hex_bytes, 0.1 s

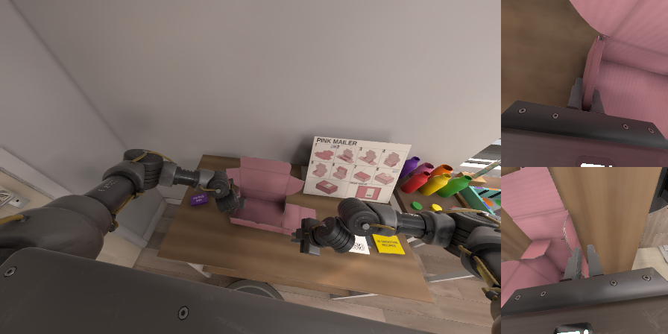R 173 670 209, -31 92 24, -20 19 -96, 12. L -68 743 395, 9 90 43, 98 0 -19, 9. Base. Camera 768, 0 76 65, 100 0 0

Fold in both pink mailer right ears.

88678F8867F77FD809E30800800800800800800FFF800800800
